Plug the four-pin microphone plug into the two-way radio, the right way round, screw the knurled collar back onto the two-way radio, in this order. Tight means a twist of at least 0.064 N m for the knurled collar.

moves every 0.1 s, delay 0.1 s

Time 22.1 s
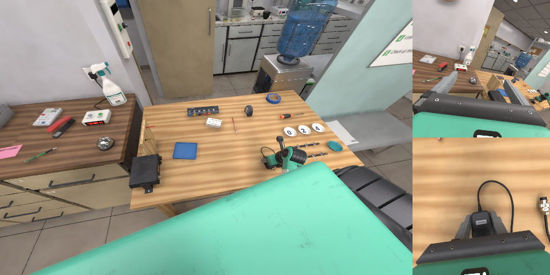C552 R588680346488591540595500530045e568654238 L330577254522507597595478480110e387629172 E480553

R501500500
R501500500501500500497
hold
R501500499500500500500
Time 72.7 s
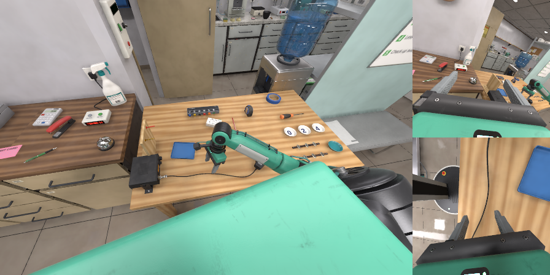C552 R509659326483597484456507590062e602632303 L330578254522507597595478480110e387629172 E480553

R554506507504490497500
R555506507504490496500
R555506507505489496500
R555506507505489497500
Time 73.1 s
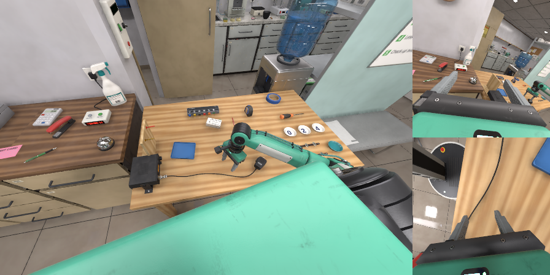C552 R532661329490599488443504582062e622620299 L330577254522507597595478480110e387629172 E480553

R555505507505489497500
R553505507505490497500e535456485
R550505507505490497500
R544505506504492497500
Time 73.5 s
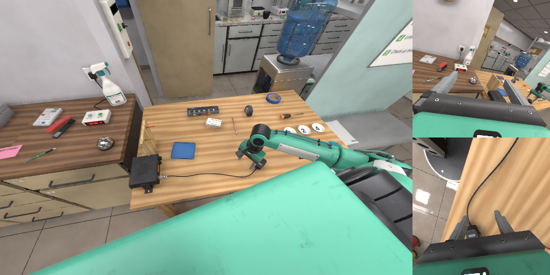C552 R555664333496600494431501572062e639601293 L330577254522507597595478480110e387629172 E480553

R537504505503493498500
R529503503503494498500
R522502502502496498500
R512500501501498499500
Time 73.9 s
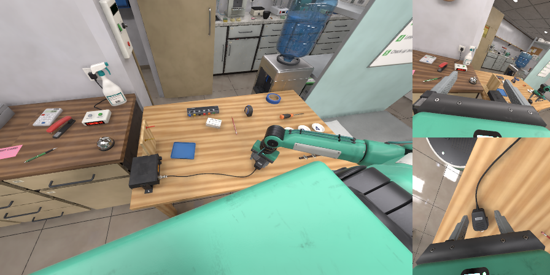C552 R571666335500600499423500564062e648584290 L330578254522507597595478480110e387629172 E480553

R505499500
hold
hold
hold
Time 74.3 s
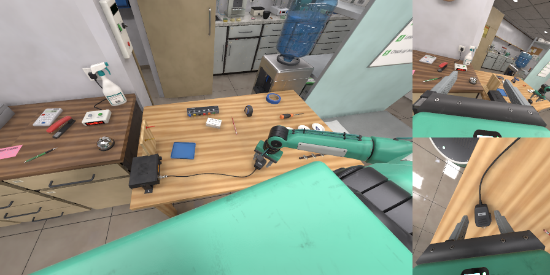C552 R574666335500600500422500562062e649580291 L330578254522507597595478480110e387629172 E480553

hold
R500500499
hold
R500500499
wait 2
R501506500500501500497
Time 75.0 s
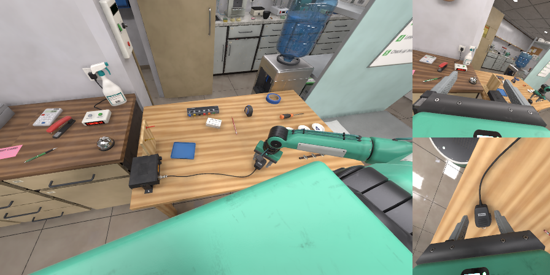C552 R574666335500600500422500562062e649580290 L330578254522507597595478480110e387629172 E480553

R502513501500502500497
R502519501500503500500
R502522501500503500500
R502522500
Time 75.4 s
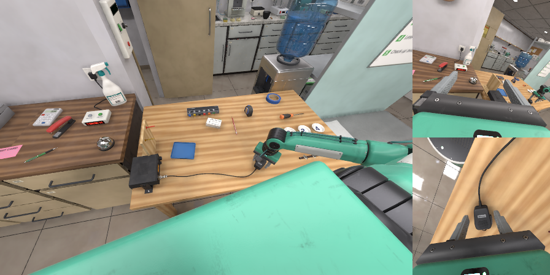C552 R574671336500600500423500564059e648584289 L330578254522507597595478480110e387629172 E480553

R501519500501502500500
R501515500
R501511500
hold
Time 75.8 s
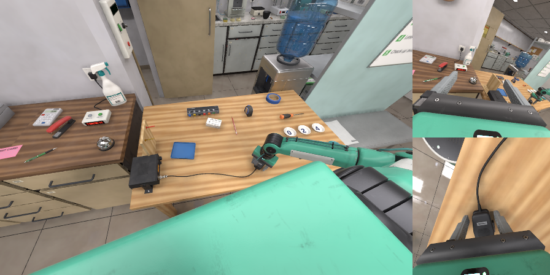C552 R575680336501600500425500567059e646591288 L330578254522507597595478480110e387629172 E480553

R500501499
hold
R500500499500500500497
hold
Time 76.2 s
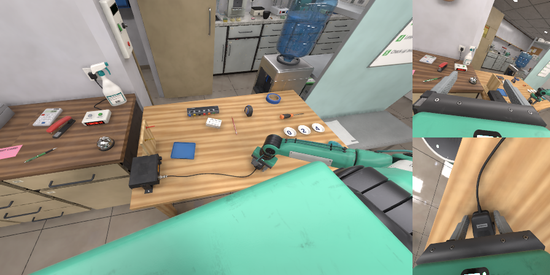C552 R575681336501600500425500567059e646592287 L330578254522507597595478480110e387629172 E480553

R501499500500500500497
hold
R500499499500500500497
hold
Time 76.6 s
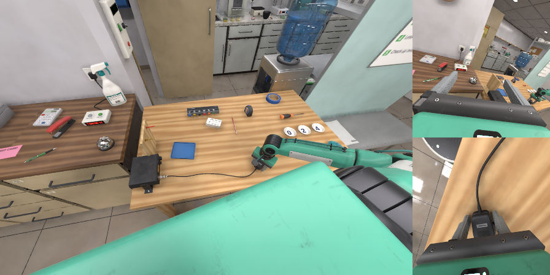C552 R575681336501600500425500567053e646592287 L330578254522507597595478480110e387629172 E480553

R500500499500500500497
hold
R501499500500500501497
hold
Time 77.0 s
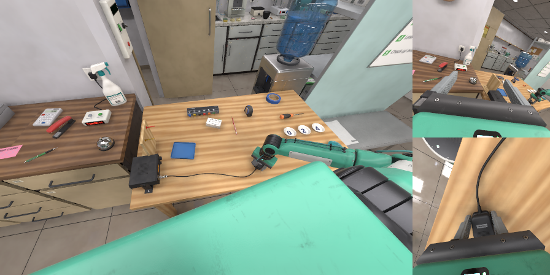C552 R575681336501600500425501567047e646592287 L330578254522507597595478480110e387629172 E480553

R501499499500500500497
hold
R500500499500500500497
hold
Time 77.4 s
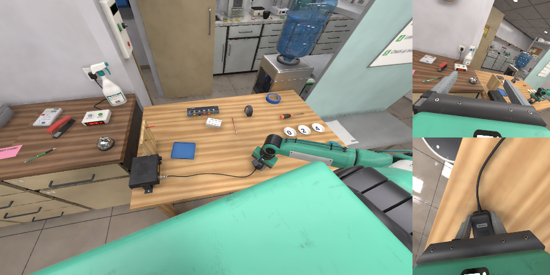C552 R575681336500600500425500566043e646592287 L330578254522507597595478480110e387629172 E480553

hold
R500500500500503500500
R500500500500507500500
R500500500500512500500
R500500500500515500500
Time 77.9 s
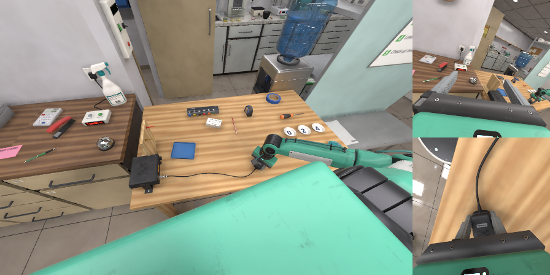C552 R574681337500600500430500572043e646593287 L330578254522507597595478480110e387629172 E480553

R500500501500517500500
R500500502500518499500
R499500502500519499500
R499500501500519500500
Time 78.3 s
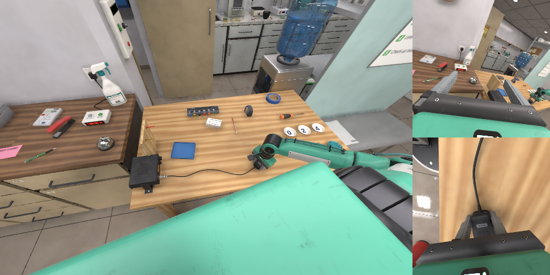C552 R574681337501600500450500587043e645595286 L330578254522507597595478480110e387629172 E480553

R500500501500519500500
R501500501500519500500
R500500502500519500500
R500500502500519500500
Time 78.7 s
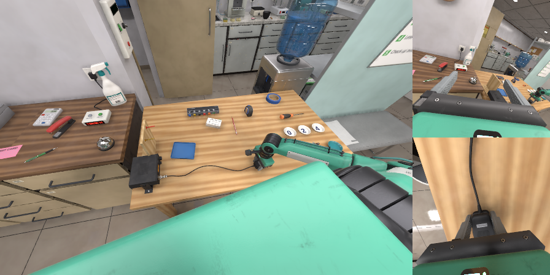C552 R574681338500600500476500597043e644598284 L330578254522507597595478480110e387629172 E480553

R501500502500518500500
R501500502500518500500
R501500502500519500500e498506497
R501500502500519500500
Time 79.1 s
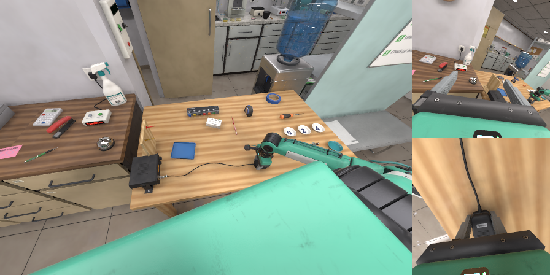C552 R574681339500600500504500600043e643602282 L330578254522507597595478480110e387629172 E480553

R502500501500519500500
R502500501500519500500
R502500502500519500500
R502500502500518500500e493516490
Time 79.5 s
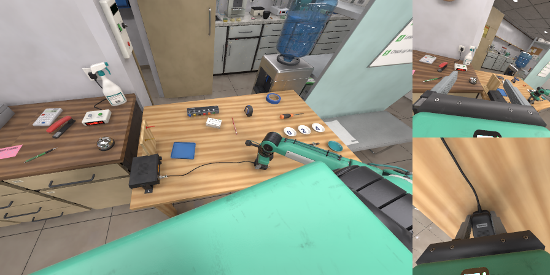C552 R574681340500600500531499595043e642604280 L330577254522507597595478480110e387629172 E480553

R502500502500517500500e490522484
R502500501500516500500e487525482
R502500501500513500500e488521485
R502500500500509500500e490516489
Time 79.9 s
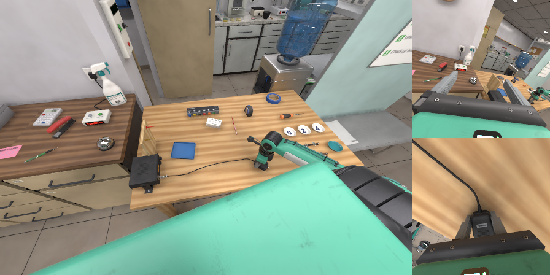C552 R575681341500600500554500584043e639612274 L330577254522507597595478480110e387629172 E480553

R502500500500505500500
hold
hold
hold
R500500500500502500500e496506497
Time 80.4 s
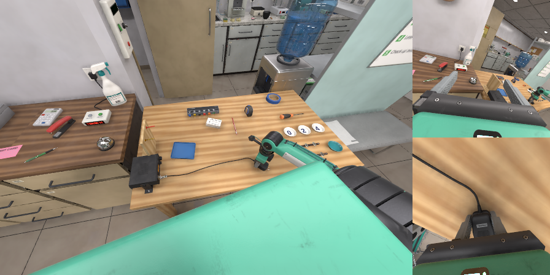C552 R575681341500600500559500581043e636616271 L330578254522507597595478480110e387629172 E480553

R500500500500504500500e493511494
R501500500500506500500e491513492
R502500500500507500500e490513491
R502500500500508500500e488514491
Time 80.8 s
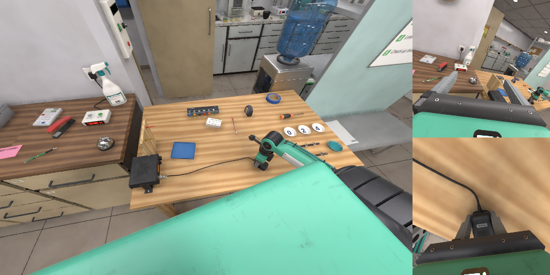C552 R575681341500600500563500578043e634620269 L330577254522507597595478480110e387629172 E480553

R501500501500508500500e487515491
R501500500500507500500e487515492
R501500500500505500500e489512493
Re493507496
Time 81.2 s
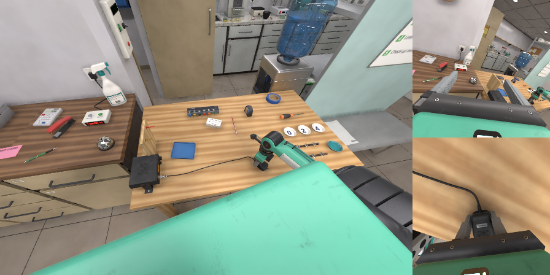C552 R575681342500600500571500570043e629626265 L330578254522507597595478480110e387629172 E480553

hold
hold
R501500499500500500519
hold
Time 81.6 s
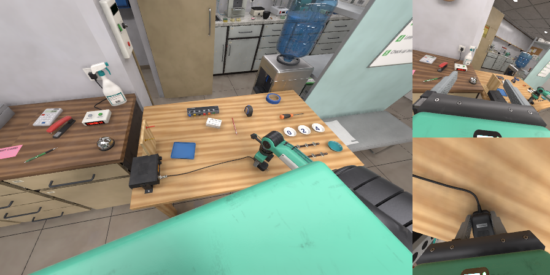C552 R575681342500600500572500569043e627628264 L330578254522507597595478480110e387629172 E480553

hold
hold
hold
hold
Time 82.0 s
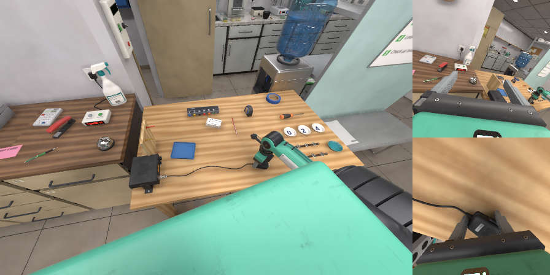C552 R575681342500600500572500569062e627628264 L330578254522507597595478480110e387629172 E480553

hold
hold
R500499500
hold
R501499500
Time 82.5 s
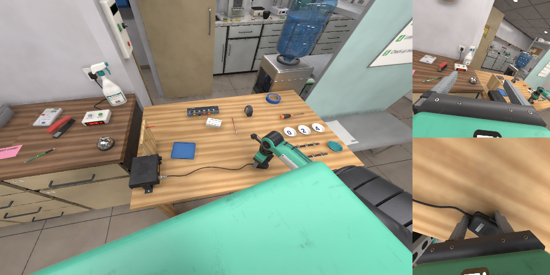C552 R575681342500600500572500569062e627628264 L330578254522507597595478480110e387629172 E480553

hold
hold
R500494499500500500523
R500488499
R500483500501501501500e498502497
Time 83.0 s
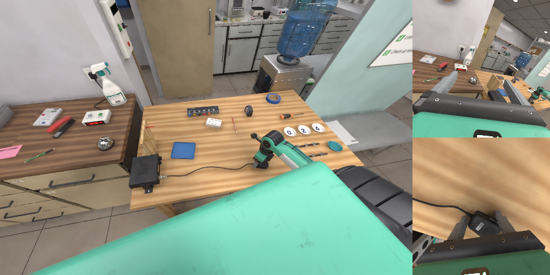C552 R575680342500600500572500569077e627627264 L330578254522507597595478480110e387629172 E480553

R501481500503502502500e497504493
R500476500505502503500e497504489
R500472501506503505500e496505487
R499469502508505507500e494506483
